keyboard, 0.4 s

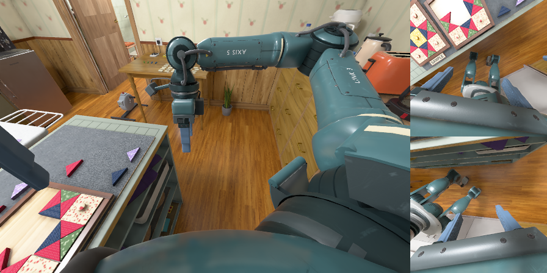R -48 294 305, 0 97 -23, -2 23 97, 75. L -224 137 52, 0 100 0, 82 0 58, 110. Base. Head -35 43. Camera 469, 0 68 73, 100 0 0

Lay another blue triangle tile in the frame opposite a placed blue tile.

B -2 16 -6.0
